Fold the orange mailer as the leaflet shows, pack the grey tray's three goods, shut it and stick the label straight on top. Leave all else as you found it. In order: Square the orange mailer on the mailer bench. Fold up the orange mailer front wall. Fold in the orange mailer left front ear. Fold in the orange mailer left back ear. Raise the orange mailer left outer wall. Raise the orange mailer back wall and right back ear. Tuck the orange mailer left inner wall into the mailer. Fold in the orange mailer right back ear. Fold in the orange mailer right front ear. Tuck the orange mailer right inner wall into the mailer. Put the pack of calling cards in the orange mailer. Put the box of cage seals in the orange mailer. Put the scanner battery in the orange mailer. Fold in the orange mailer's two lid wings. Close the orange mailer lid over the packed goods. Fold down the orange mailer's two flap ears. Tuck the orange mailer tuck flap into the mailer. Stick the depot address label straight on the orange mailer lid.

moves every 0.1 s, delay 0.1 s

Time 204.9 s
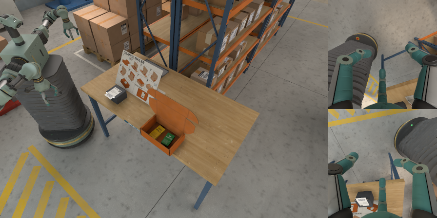C550 R308742478500600500479500598080t500432646i532519646m468519647e264704428 L286745681500600500561500579077t500566646i532482646m468481646e233715716

B527538495
B529541495
B531544495
B533547494
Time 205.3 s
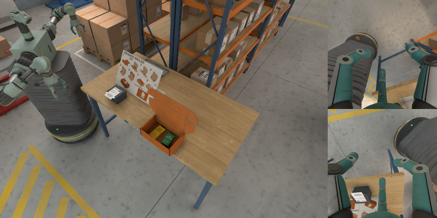C550 R318742494500600500480500598080t500432646i532519646m468519647e273704444 L298745696500600500563500578077t500566646i532482646m468481646e246715733

B536550494
B537552494
B539554493
B540556493
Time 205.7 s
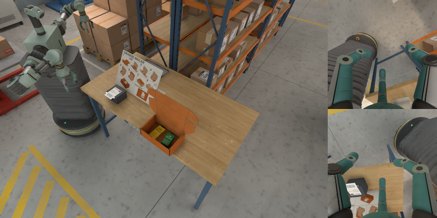C550 R331742514500600500482500598080t500432646i532519646m468519647e285704465 L315745717500600500564500577077t500566646i532482646m468481646e263715754

B541558493
B542559493
B543560492
B543561493
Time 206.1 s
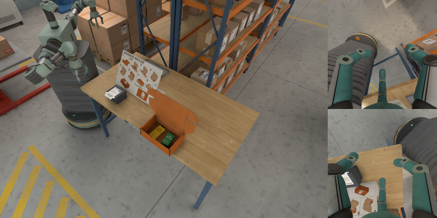C550 R346742538500600500484500599080t500432646i532519646m468519647e299704489 L335745741500600500566500576077t500566646i532482646m468481646e283715779

B544562493
B544562492
B544561492
B543560493
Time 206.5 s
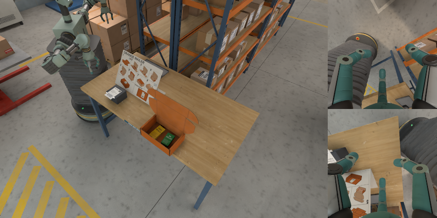C550 R361742559500600500486500599080t500432646i532519646m468519647e315704515 L354745763500600500567500574077t500566646i532482646m468481646e306715805

B543560493
B542559492
B541558493
B540556493
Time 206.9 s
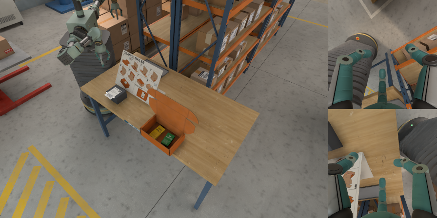C550 R381742586500600500488500599080t500432646i532519646m468519647e332704540 L379745790500600500569500572077t500566646i532482646m468481646e329715830

B539554494
B537552494
B535550494
B533547494
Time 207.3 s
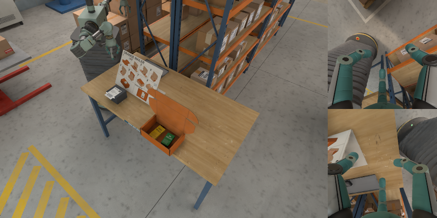C550 R397742607500600500490500600080t500432646i532519646m468519647e347704562 L399745811500600500570500571077t500566646i532482646m468481646e350715852

B531544494
B529540495
B527537495
B524534496
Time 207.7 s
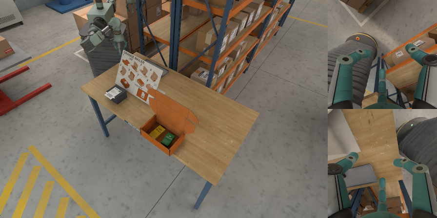C550 R410742625500600500492500600080t500432646i532519646m468519647e360704580 L416745828500600500571500570077t500566646i532482646m468481646e367715870

B521530496
B519526497
B516523497
B513519498
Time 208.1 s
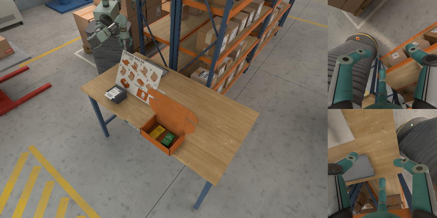C550 R420742636500600500493500600080t500432646i532519646m468519647e369704592 L428745840500600500572500569077t500566646i532482646m468481646e380715882

B510514498
B507510499
B504506499
hold
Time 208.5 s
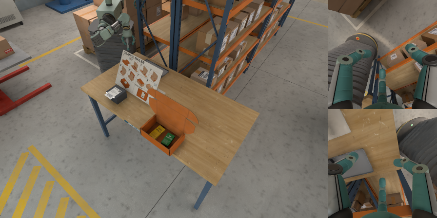C550 R425742642500600500494500600080t500432646i532519646m468519647e373704598 L434745845500600500573500569077t500566646i532482646m468481646e386715888

hold
R517505485500505500500
R536511472500511500500
R549516463500515500500
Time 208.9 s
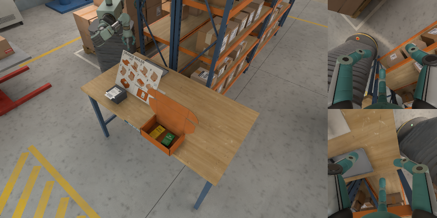C550 R426743641501600500495500600080t500432646i532519646m468519647e374704599 L434745845501600500573500569077t500566646i532482646m468481646e386715888

R551516462500515500500
R550516461499515499500
R549515462499515499500
R549515462499515499500e533489508
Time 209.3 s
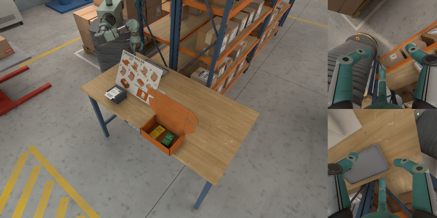C550 R442748629499600501512499599080t500432646i532519646m468519647e381702600 L434745845500600500573500569077t500566646i532482646m468481646e387715888

R551515462500515499500e536489510
R551516461500516499500
R551516461500516499500
R550515462499515499500
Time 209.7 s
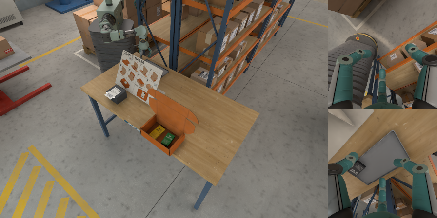C550 R463755613499600501533499594080t500432646i532519646m468519647e394699603 L434745845500600500573500569077t500566646i532482646m468481646e386715888

R549514463499515499500
R545513466499514499500
R541512469499512499500
R534509475499510499500
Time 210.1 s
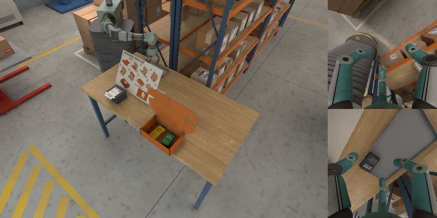C550 R479760600499600501548500588080t500432646i532519646m468519647e412699609 L434745845500600500573500569077t500566646i532482646m468481646e386715888

R520505485
R508501494
hold
hold
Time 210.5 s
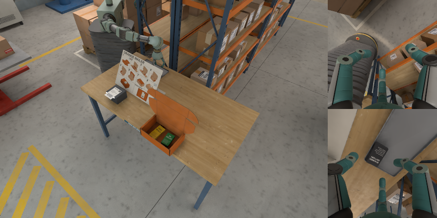C550 R490764592499600500558500582080t500432646i532519646m468519647e424702616 L434745845500600500573500569077t500566646i532482646m468481646e386715888

hold
hold
hold
R499499502
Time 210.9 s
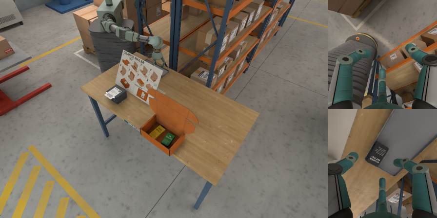C550 R490764592500600500558500582080t500432646i532519646m468519647e424702616 L434745845500600500573500569077t500566646i532482646m468481646e386715888

hold
hold
hold
Rt500509500i502501500m498501500
hold
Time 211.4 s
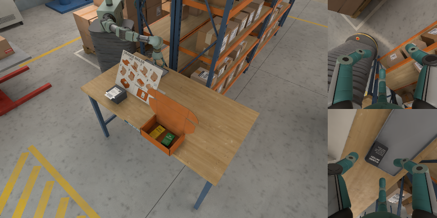C550 R490764592500600500557500582080t500432646i532519646m468519647e424702616 L434745845500600500573500569077t500566646i532482646m468481646e386715888

Rt500508500
hold
hold
hold
